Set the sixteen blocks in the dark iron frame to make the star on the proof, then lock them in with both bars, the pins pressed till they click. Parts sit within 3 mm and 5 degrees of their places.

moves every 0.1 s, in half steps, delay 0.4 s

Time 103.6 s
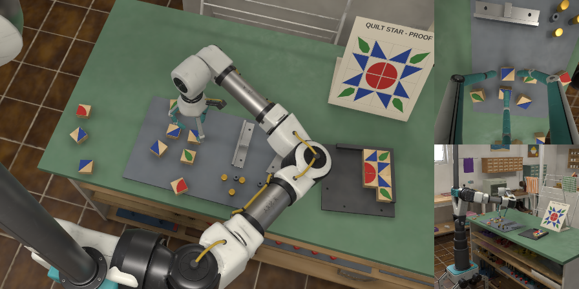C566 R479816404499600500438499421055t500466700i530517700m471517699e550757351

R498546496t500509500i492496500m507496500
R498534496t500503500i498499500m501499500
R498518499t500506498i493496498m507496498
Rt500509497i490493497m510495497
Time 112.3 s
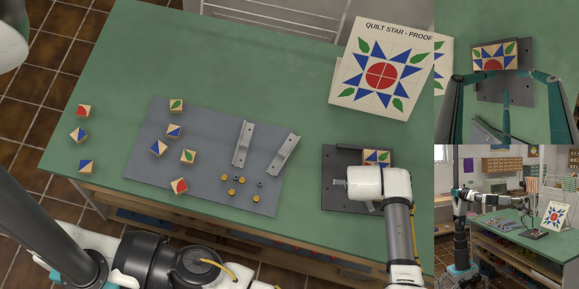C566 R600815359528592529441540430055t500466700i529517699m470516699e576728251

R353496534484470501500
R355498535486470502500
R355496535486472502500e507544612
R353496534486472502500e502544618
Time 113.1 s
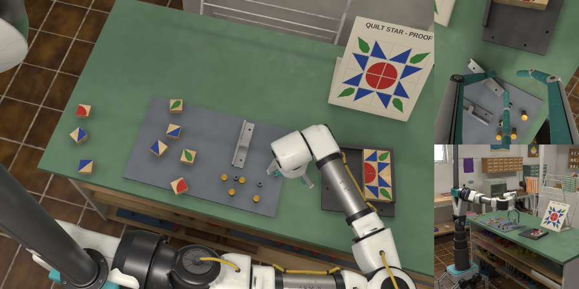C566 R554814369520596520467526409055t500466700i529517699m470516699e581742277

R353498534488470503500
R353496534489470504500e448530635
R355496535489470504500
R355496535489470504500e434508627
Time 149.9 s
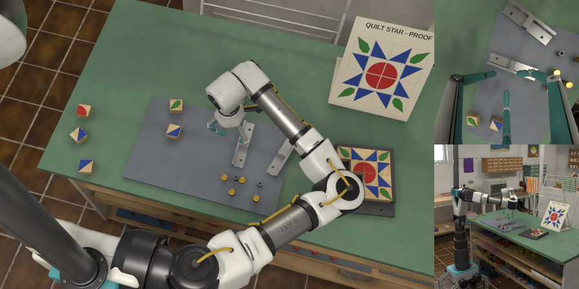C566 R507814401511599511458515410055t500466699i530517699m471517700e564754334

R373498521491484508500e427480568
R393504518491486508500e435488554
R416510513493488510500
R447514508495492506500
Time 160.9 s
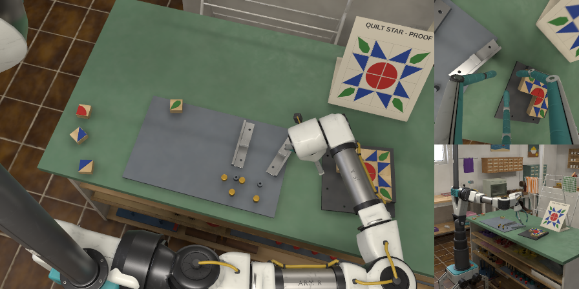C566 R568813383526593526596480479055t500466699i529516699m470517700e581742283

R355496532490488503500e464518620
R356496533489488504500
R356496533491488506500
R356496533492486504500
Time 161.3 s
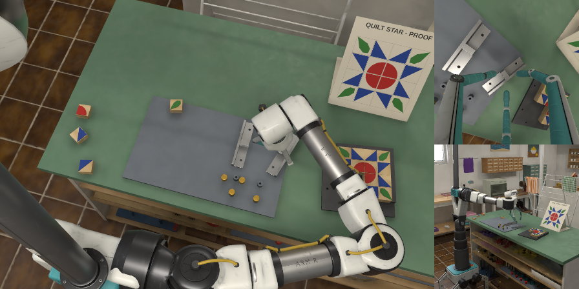C566 R542813389522595523597480488055t500466699i529516699m470517700e579746302

R357496532492486504500
R356496533492486504500
R356496533492488504500
R355496532492486504500
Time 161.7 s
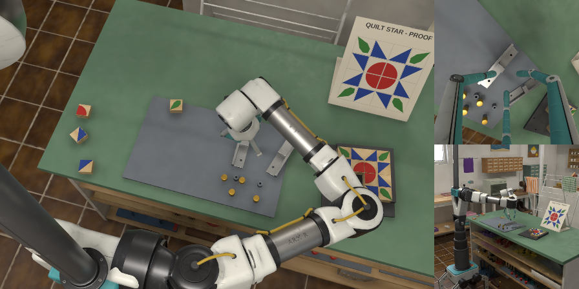C566 R519813395519596519598482496055t500466699i529516699m470517700e572749323

R355496532494486505500e410504595
R357496532492486507500e409482590
R357496532494488505500e406476584
R357496532494488505500
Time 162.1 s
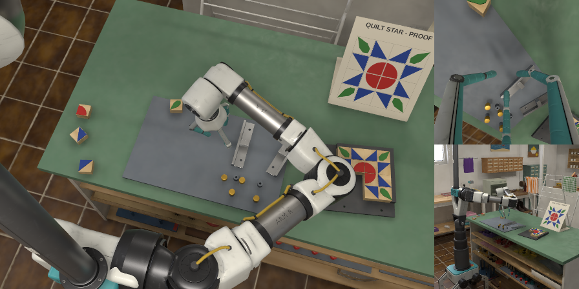C566 R499813399516598516599484503055t500466699i529516699m470517700e559752342

R356496533494486505500
R356496533492486507500
R359496533492486507500
R357496532494486505500
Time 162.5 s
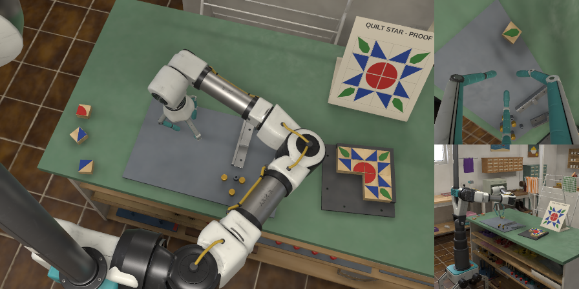C566 R473813405512599512598487512055t500466699i529516699m470517700e543750358

R357496532495486506500
R355498532495486506500
R356498533495486506500
R359498533495486506500
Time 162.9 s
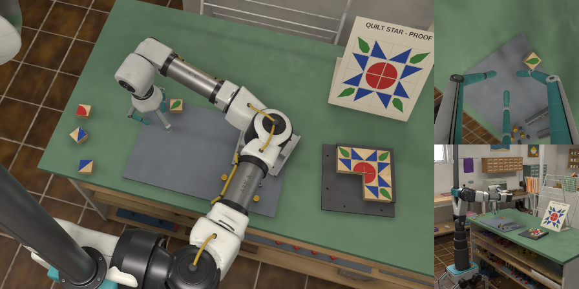C566 R449812410508599508598491520055t500466699i529516699m470517700e524749369

R365496532495486506500
R378496527495488506500
R397496521497488508500
R425498514498490506500
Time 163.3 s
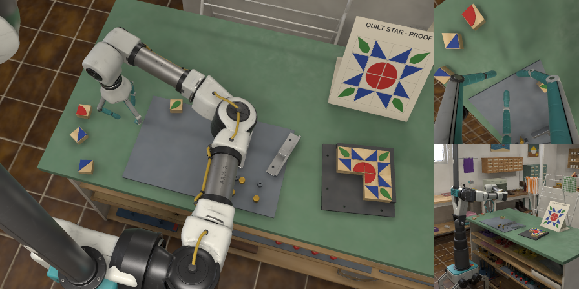C566 R429812415505600505596494527055t500466699i529516699m470517700e503749376

R451498509499494504500
R474498505
hold
hold
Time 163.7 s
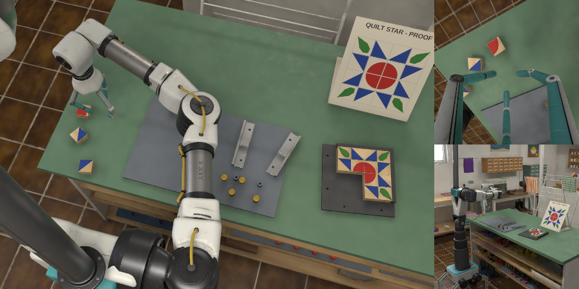C566 R407812420502600501594498534055t500466699i529516699m470517700e483747378

hold
hold
hold
hold
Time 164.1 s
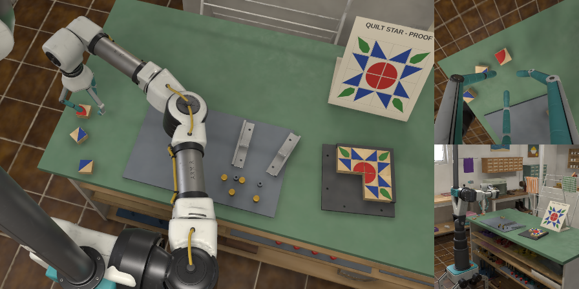C566 R399812421500600500593500537055t500466699i529516699m470517700e477747378

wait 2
B501504500
B503516500
B506529500
R489502502 B507534500
B505527500
hold
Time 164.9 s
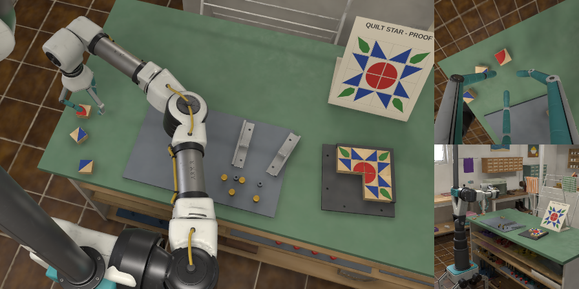C566 R399812421499600500593501537055t500466699i529516699m470517700e477747378

hold
hold
hold
hold
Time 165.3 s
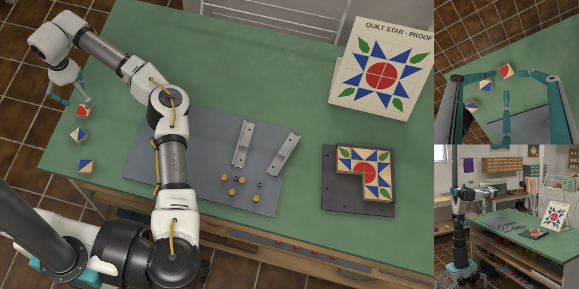C566 R389812426499600500593501537055t500466699i529516699m470517700e465747383

hold
hold
hold
hold
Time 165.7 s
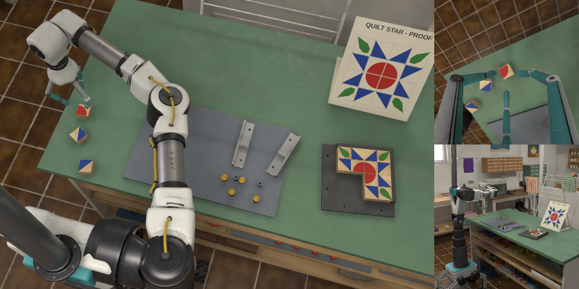C566 R388812427499600500593500537055t500466699i529516699m470517700e468747383

hold
hold
R498518499
R498538499
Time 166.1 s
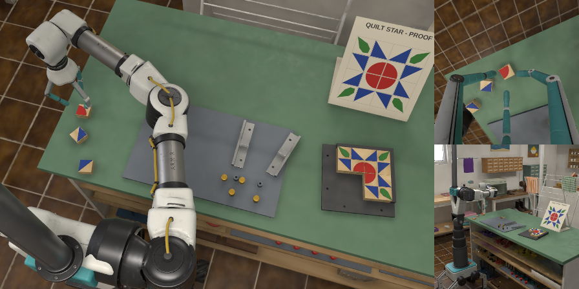C566 R388812427499600500593501537055t500466699i529516699m470517700e466747383

R498558499
R498564499
R498566499501500498500
R500562497t500503500i498499500m503498500
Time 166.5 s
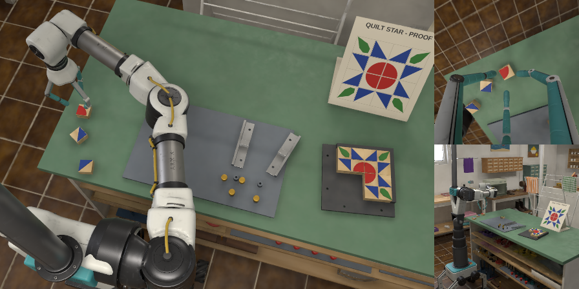C566 R388813427499600500593501537055t500466699i529516699m470517700e466747383

R500548497t500508500i493496500m508496500
R500534497i495497500m506497500
Rt500505499i494496499m506496498
Rt500508497i491495497m510493496
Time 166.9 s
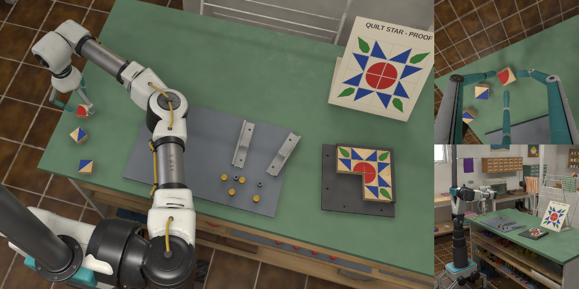C566 R388824427500600500593500537055t500466699i529516699m470517700e466752382

R498502499t500510497i488493496m513490495
hold
Ri490495497
Rm512490497
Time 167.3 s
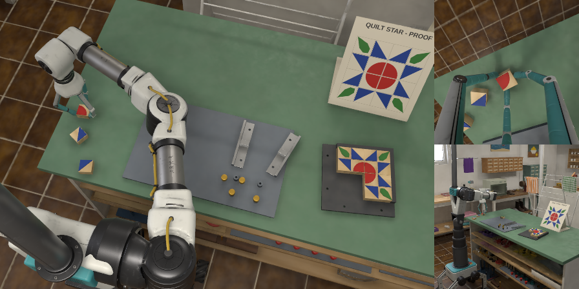C566 R388829427500600500593500537042t500472699i522512699m476515699e465755382

R498490499t500508498i492496498m510491497
R498472499t500507499i493497499m509491498
R505446496500504500500t500506499i494497499m508491498
R518422493500510500500i495497499m508492498
R543418485500522500500i496498499
R574430477500536500500t500506499m508493498
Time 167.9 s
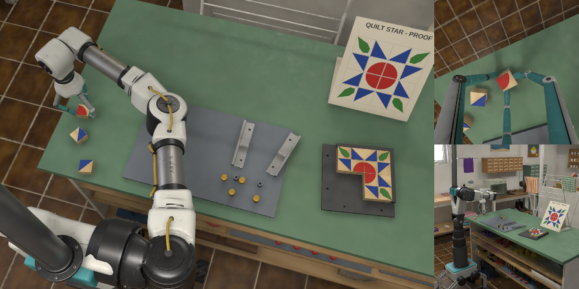C566 R388829427500600500593500537040t500473699i520512698m477515699e465755382

R600454469498544499500m507493498
R618474465498550499500e620512489
R624490462498550499500
R624496462498552499500i497498499
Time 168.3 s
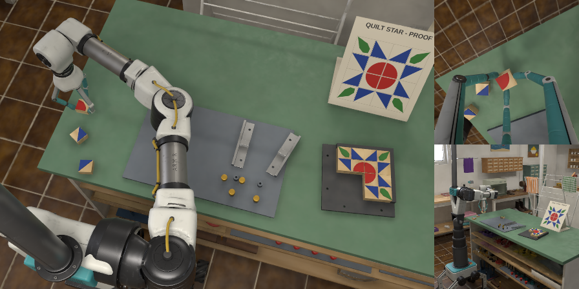C566 R390820426500600501594500533040t500472699i520512699m476514699e469750383

R624498462498552499500
R623498461497552500500
R623498461498552499500
R623498461498550499500
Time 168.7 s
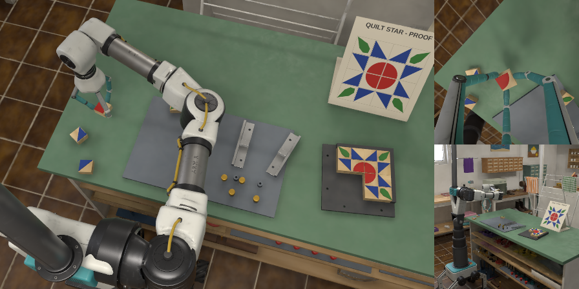C566 R410814421500600501600500504040t500472699i520512699m475514699e487751382

R624498462498550499500
R624498462498550499500
R624498462498552499500
R622498463498552499500
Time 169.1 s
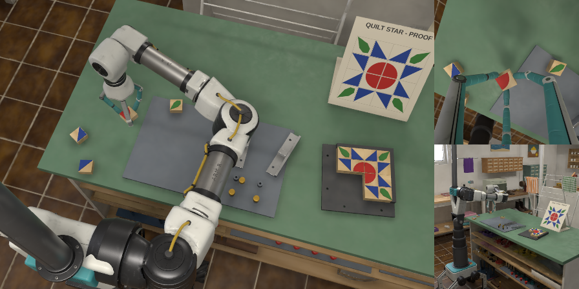C566 R431814415500600501597500475040t500472699i520512699m475514699e508753376

R622498463498552499500
R622498463498552499500
R623498461498552499500
R623498461498552499500
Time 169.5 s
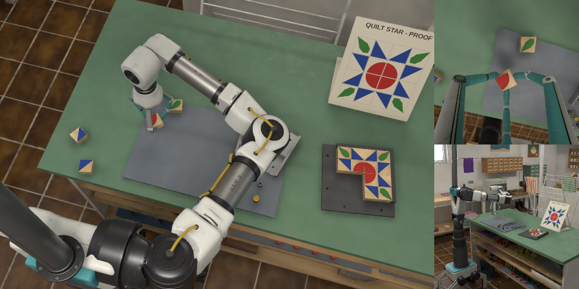C566 R451814409500600500586500448040t500472699i520512699m475514699e526754367

R623498461498550499500
R623496464498550499500i498498499m507492497
R623496464498550499500
R623498461500552497500
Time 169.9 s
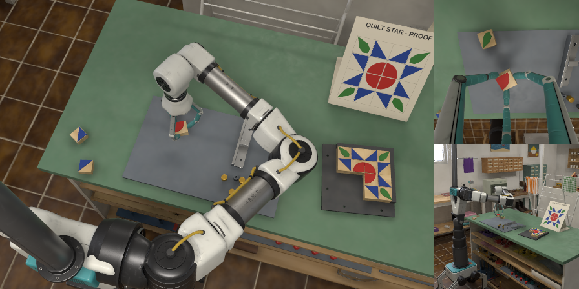C566 R469814404500600500569500428040t500472699i520512699m475514699e541755354

R623496461500552497500
R623498461500552497500
R624498462498550499500
R623498464500550500500
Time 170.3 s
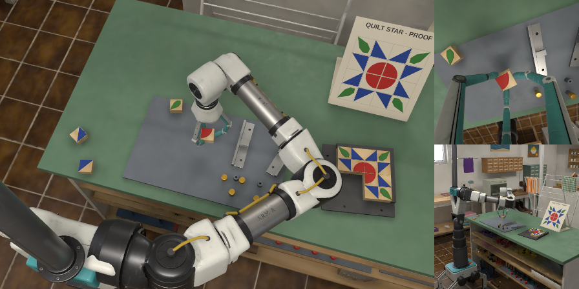C566 R492814398500600500543500410041t500472699i521512698m476514699e554754338

R623496464501552498500
R622496463501552498500
R623496461500552497500
R623496461500550500500
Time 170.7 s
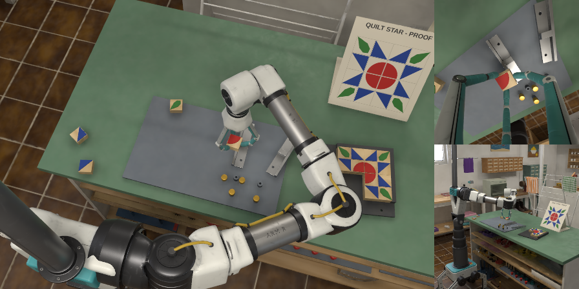C566 R513814392500600499516499401041t500472699i521512698m476514699e562752322

R624498462500550500500
R624498462501552498500
R624496462500552497500i498499500m506493499
R622496463500552497500
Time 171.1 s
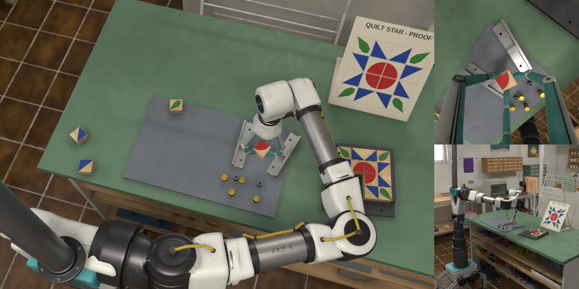C566 R533814387500600500486500401041t500472699i521512698m476514699e567749307

R623496461500552500500
R623496461501552498500m508492497
R624496462501552498500
R624496462501550498500
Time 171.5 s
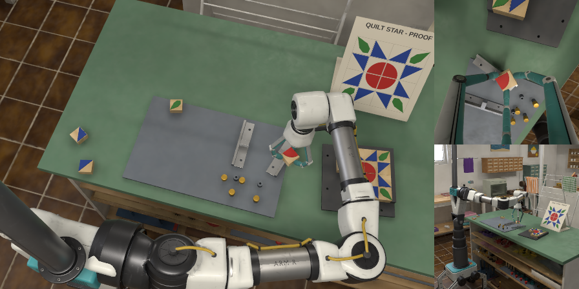C566 R554814381500600500459500409041t500472699i521512699m475514699e569745295

R622498463501550498500i498498499m506493498
R616498464500550497500
R601502467500550497500
R582510473500548497500
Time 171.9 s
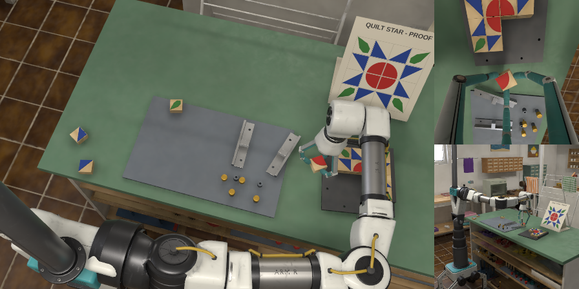C566 R574814375500600500434500425041t500472699i521512699m476514699e570743287

R556516481501538498500
R530516490
R511510496
R500504497
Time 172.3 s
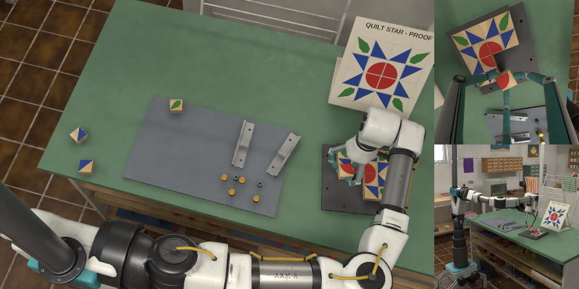C566 R591814370500600500418500443041t500472699i521511699m476514699e570742283

hold
hold
R496496499500500500500
hold
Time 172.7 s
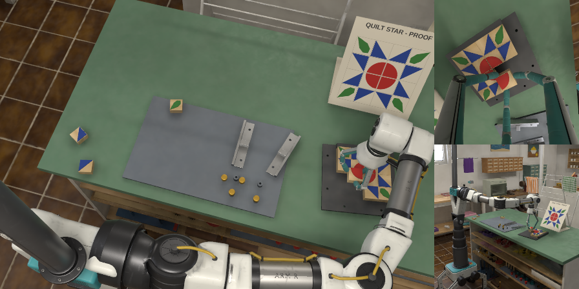C566 R599817368500600500409500458041t500472699i521511699m476514699e570742283

R496500499t500509498i496497499m509491498
R495514496t500511497i493496497m511489496
R494530495i492496497m512489496
R494542495499500502500i493496498
R494544495m512488496
R495536496
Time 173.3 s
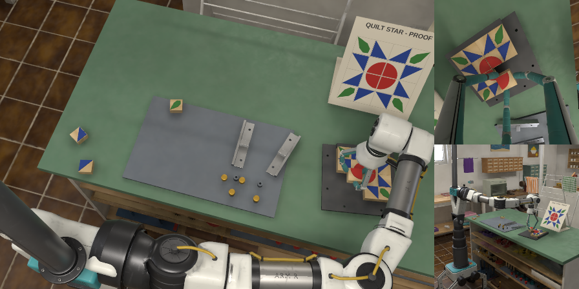C566 R599818368500600500409500458040t500472699i521511699m476514699e570742283

R497524498t500508498i495497499m509491497
R497512498t500503499i498499499m503497499
Rt500499500i501500500m499500500
Rt500499500i501501500m499501500
